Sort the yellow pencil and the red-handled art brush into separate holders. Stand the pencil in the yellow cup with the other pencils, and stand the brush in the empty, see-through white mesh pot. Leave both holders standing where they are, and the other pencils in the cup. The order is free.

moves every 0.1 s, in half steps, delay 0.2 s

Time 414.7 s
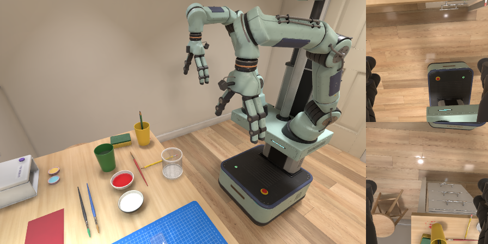C531 R517577497500600500550500413152t500408677i515590678m485590678e578518560 L546581382500600500450500587153t500592677i515409678m485409678e625530417

hold
R500496500 L500496500
R500486500e500486500 L500486500e500486500
R500472500e500470500 L500472500e500470500
R500458500e500458500 L500458500e500458500
R500448500e499456498 L500448500e498458501
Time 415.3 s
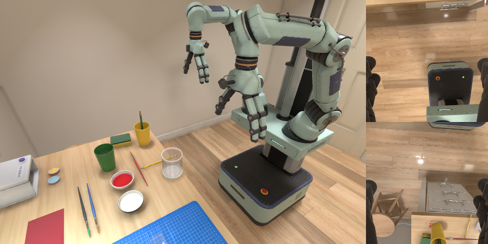C531 R517575496500600500550500413152t500408677i515590678m485590678e578517560 L546579382500600500450500587153t500592677i515409678m485409678e625529417

R500446500e499456498 L500446500e496458501
R500452500e500458500 L500452500e498458501
R500458500e500458500 L500456500e500458500
R500458500e500458500 L500458500e500458500
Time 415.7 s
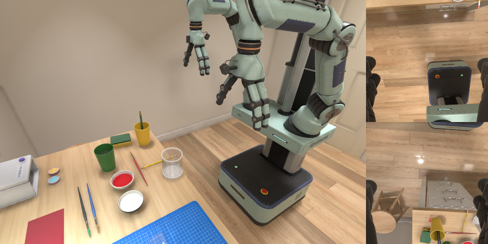C531 R517565496500600500550500413152t500408677i515590678m485590678e578508560 L546568382500600500450500587153t500592677i515409678m485409678e624521417

R500458500e500458500 L500458500e500458500
R500458500e500458500 L500460500e502456499
R500458500e500456500 L500458500e502456499
R500456500e500456500 L500456500e500456500
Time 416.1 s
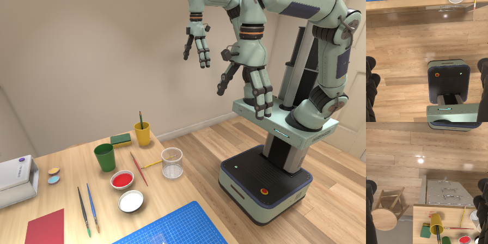C531 R517556496500600500550500413152t500408677i515590678m485590678e578499560 L546560382500600500450500587153t500592677i515409678m485409678e624512417

R500458500e501456502 L500456500e500456500
R500460500e501456502 L500460500e502456499
R500466500e501456502 L500466500e504454499
R502478501e501468502 L502478499e504466499
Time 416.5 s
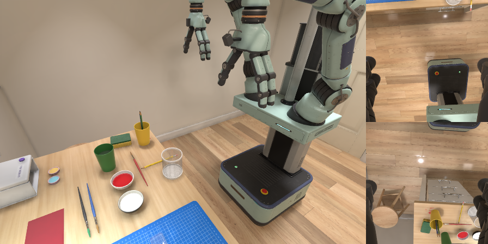C531 R517546496500600500550500413152t500408677i515590678m485590678e578488560 L546550382500600500450500587153t500592677i515409678m485409678e624500417

hold
R500500500
hold
hold
